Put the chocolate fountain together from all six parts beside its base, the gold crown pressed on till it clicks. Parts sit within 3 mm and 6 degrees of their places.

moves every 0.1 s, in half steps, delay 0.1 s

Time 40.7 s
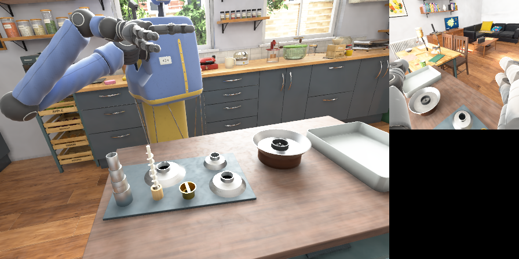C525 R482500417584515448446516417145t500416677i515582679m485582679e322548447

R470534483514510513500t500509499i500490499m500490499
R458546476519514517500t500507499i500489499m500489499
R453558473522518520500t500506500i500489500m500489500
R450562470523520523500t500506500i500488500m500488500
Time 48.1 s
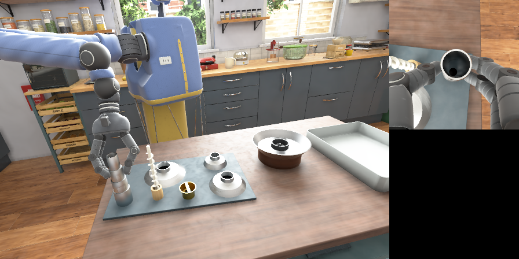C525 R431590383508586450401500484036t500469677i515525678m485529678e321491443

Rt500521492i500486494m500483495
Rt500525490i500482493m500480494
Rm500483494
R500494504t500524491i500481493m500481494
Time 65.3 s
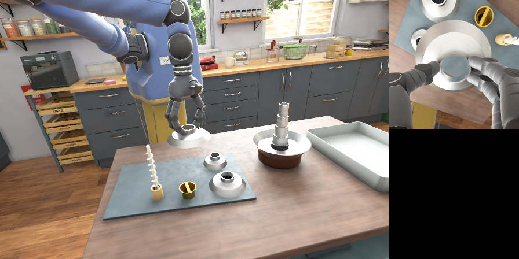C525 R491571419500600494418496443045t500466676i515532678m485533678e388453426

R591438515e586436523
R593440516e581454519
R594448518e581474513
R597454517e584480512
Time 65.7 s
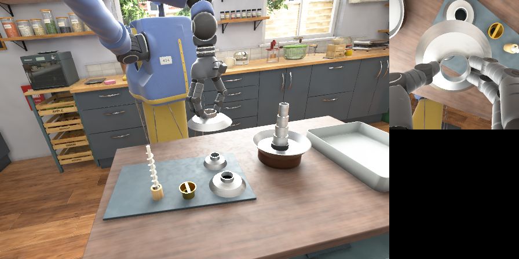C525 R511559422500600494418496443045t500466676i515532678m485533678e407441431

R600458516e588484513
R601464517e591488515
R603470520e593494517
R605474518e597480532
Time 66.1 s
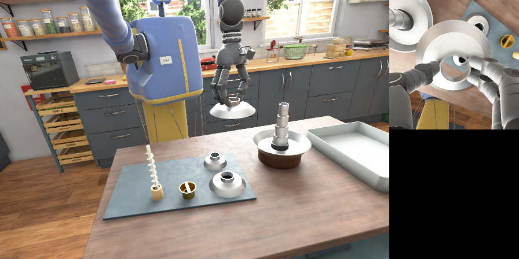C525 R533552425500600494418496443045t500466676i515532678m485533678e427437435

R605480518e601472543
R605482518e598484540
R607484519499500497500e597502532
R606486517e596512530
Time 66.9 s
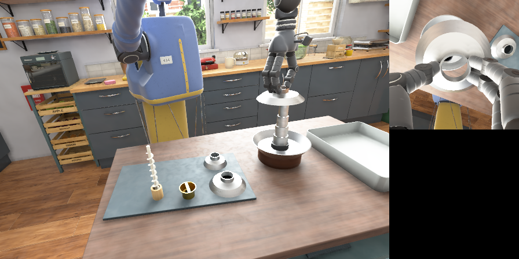C525 R574549431500600494418497444045t500466676i515532678m485533678e467436450

R514516504
R501510503
hold
hold
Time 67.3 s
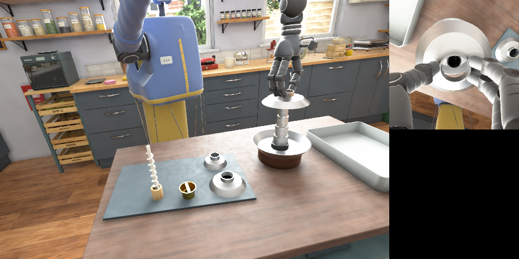C525 R576551431501600494418497443045t500466676i515532678m485533678e468438450

hold
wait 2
R499498502
R499500502
hold
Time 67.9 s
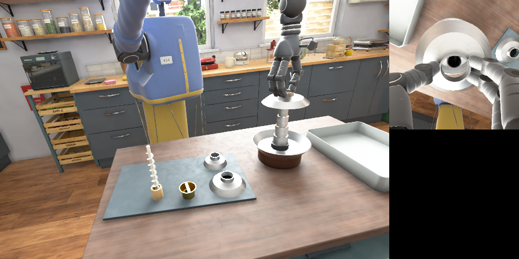C525 R576552431501600494418497443045t500466676i515532678m485533678e468438449

hold
R500496504
hold
R501502503502500501500
R501512503
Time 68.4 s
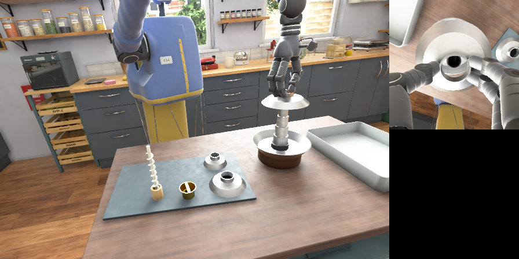C525 R576552431501600494418497443045t500466676i515532678m485533678e468439449

R501528503501500503500
R500546504501500503500
R500560504
R501566503
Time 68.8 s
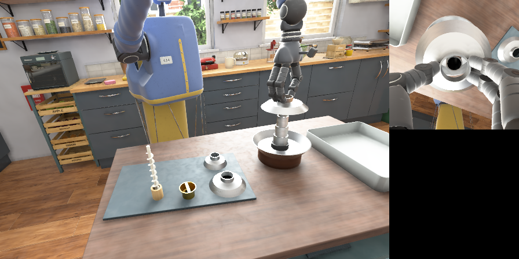C525 R576560432499600496418497443045t500466676i515532678m485533678e470444447

R501566503
R501564503
R501552503
R501536503
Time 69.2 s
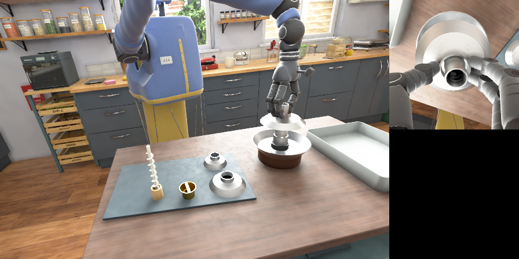C525 R576574432499600496418497443045t500466676i515532678m485533678e472452444

R498516504
R498504504
hold
hold
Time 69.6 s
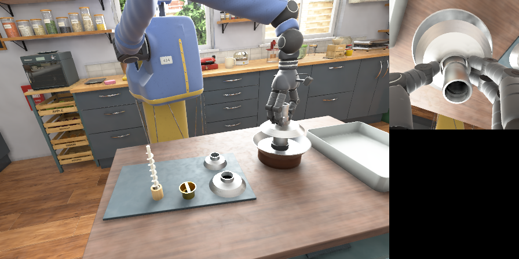C525 R576578432499600495418497443045t500466676i515532678m485533678e473454443

R501500503
R501504503
R501506503
R501504503
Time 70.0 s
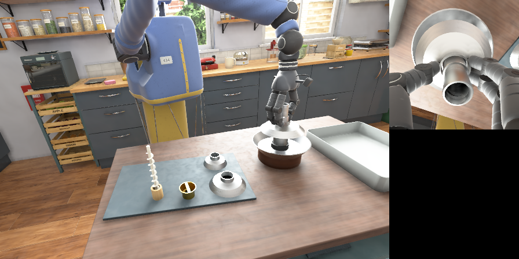C525 R576579432499600496418497443045t500466676i515532678m485533678e473455443

R501504503
R501504503
R501506503
R501506503
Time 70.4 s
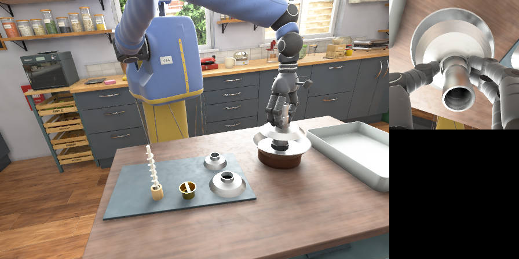C525 R576581431499600495418497443045t500466676i515532678m485533678e473456442

R501508503
R501508503
R501508503
R501508503
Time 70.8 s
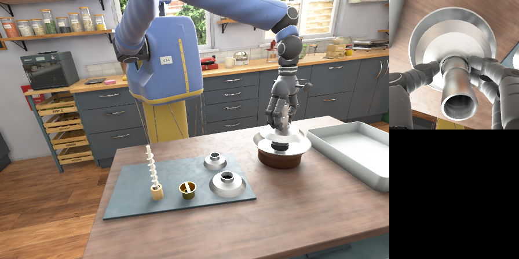C525 R576584431499600495418497443045t500466676i515532678m485533678e474457442

R501508503
R501508503
R501508503
R501510503
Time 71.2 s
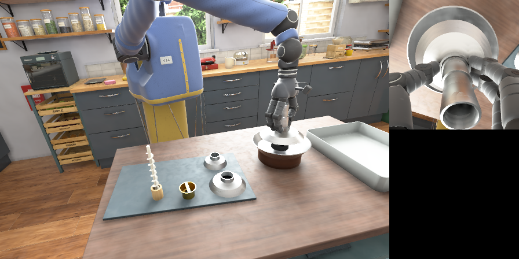C525 R576586431499600496418497443045t500466676i515532678m485533678e474459441

R501510503
R499508502
R499508502500500500500
R501508503
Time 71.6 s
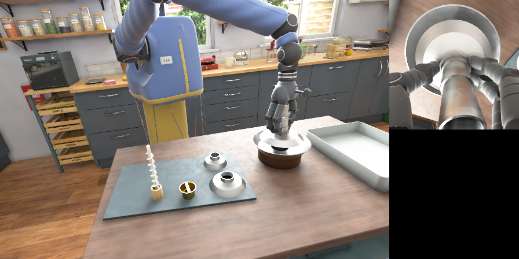C525 R576588431499600496418497443045t500466676i515532678m485533678e474460441

R501508503
R501506503
R499504502
hold
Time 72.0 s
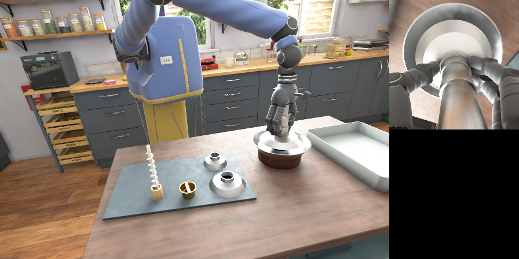C525 R576590431499600496418497443045t500466676i515532678m485533678e475461441

R501496503
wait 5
R499498502t500514496i500488497m500488497
Rt500505499i500496499m500496499
Rt500499500i500501500m500501500
R500498504t500498500i500502500m500502500
Rt500497500i500503500m500503500
Rt500497500i500503500m500503500
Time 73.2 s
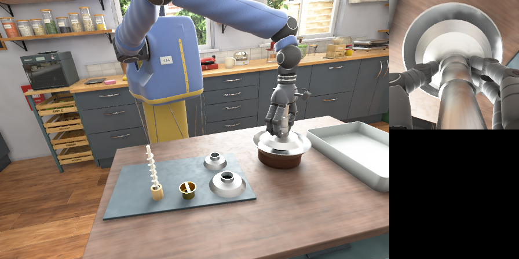C525 R576590432499600496418497443051t500462676i515535678m485536678e475461440

Rm500503500
Rt500499500i500503500
hold
Rt500499500
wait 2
R501488503t500499500i500501500m500502500
R501476503
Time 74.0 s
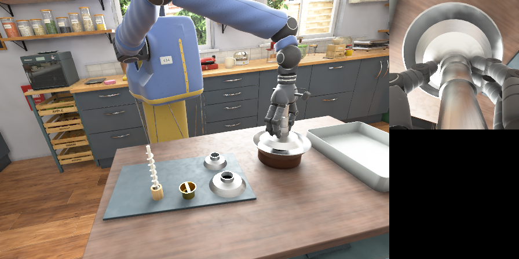C525 R576590432499600496418497443056t500460676i515538678m485538678e475461441

R501454503m500501500
R501434503
R501414503
R500402504
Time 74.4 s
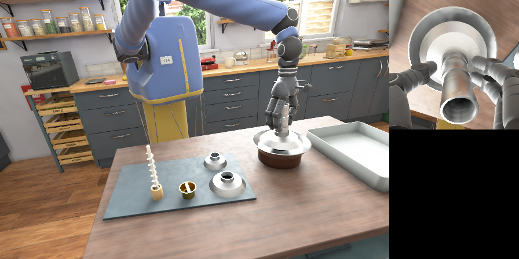C525 R576580431499600496418497443057t500460676i515539678m485539678e472454443

R501394503
R499392502
R496392500
R485402494
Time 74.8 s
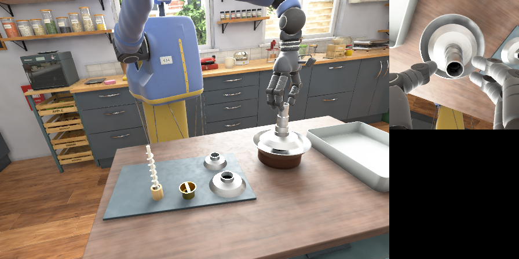C525 R576558431500600495418497443057t500460676i515539678m485539678e469441448

R460442477495500496500
R433484459489500489500e411484464
R419526451487500486500e392504448
R420546453487500486500e397518446
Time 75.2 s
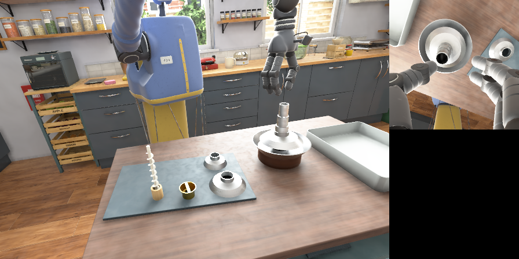C525 R566548425505599490417498444057t500460676i515539678m485539678e452436443

R425558455488500488500e408528450
R431558458491500492500e421532456
R434562461493500495500e436536462
R433564458
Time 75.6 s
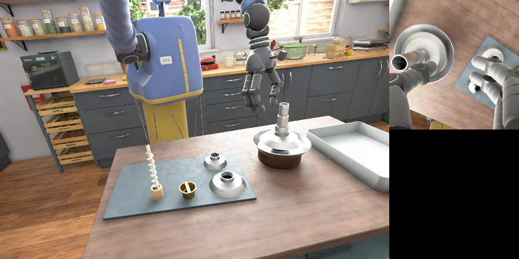C525 R550561414513598483418501443057t500460676i515539678m485539678e434442433

R435568459502500505500
R437568460507500509500
R441572460510500513500
R443572461512500514500
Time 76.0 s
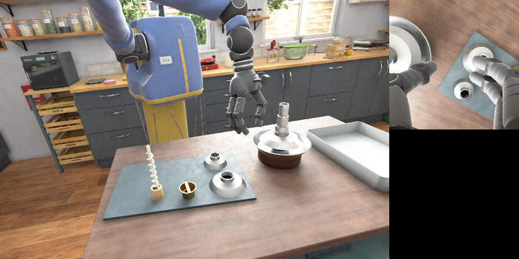C525 R536576405509599485418499443057t500460676i515539678m485539678e427450428

R442574462512500512500
R442570462511500511500
R449562467e481562473
R461548475e472560473
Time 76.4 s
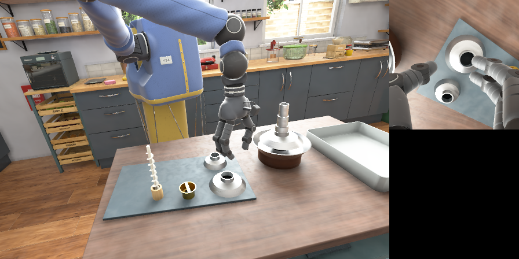C525 R523592397501600494418497443057t500460676i515539678m485539678e424461423

R472534484500502500500
R484518491
R492506499
hold
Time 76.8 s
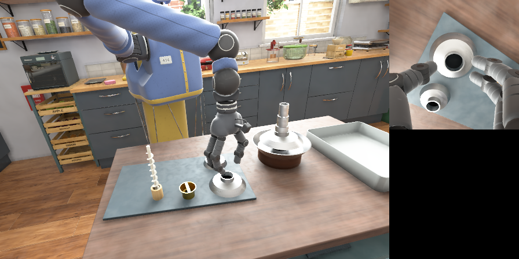C525 R518599393500600494417497444057t500460676i515539678m485539678e421466420

R501496503
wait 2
R501498503
R500500504
R500506504
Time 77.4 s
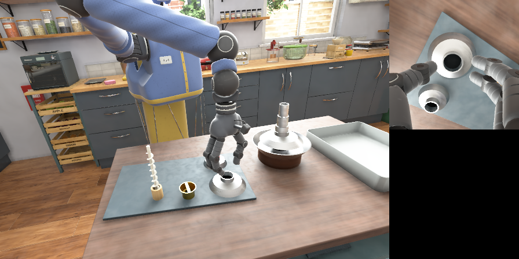C525 R518599393500600494417497444057t500460676i515539678m485539678e421466420

R500518506500498500500
R501530509
R501534509
R500534504
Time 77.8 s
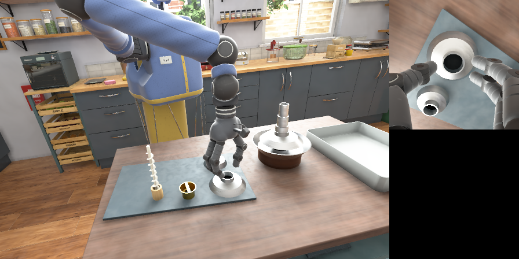C525 R518604394500600494418497443057t500460676i515539678m485539678e422470419

R500528504
R500520504
R501510503
hold
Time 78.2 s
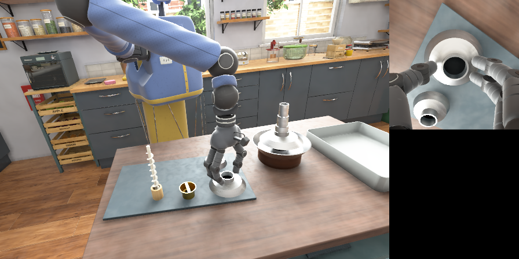C525 R518610395500600494418497443057t500460676i515539678m485539678e422473418

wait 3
Rt500503500i500496500m500496500
Rt500504500i500495500m500495500
Rt500504500i500495500m500495500
Rt500504500i500495500m500495500
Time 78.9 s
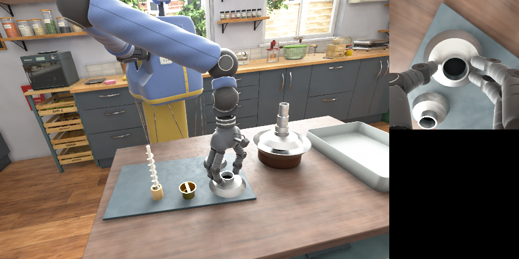C525 R518611395500600494418497443051t500462676i515536678m485536678e422473418

Rt500504500i500495500m500495500
Rt500504500i500495500m500495500
Rt500504500i500495500m500495500
Rt500499500i500495500m500495500
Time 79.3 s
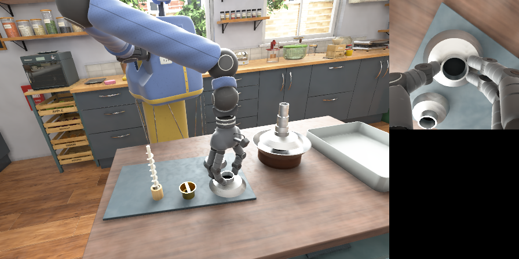C525 R518611395500600494418497443042t500467676i515530678m485532678e422473418

Ri500501500m500494500
Rt500499500i500501500
Rm500494500
Rt500500501m500494500
Rm500493499
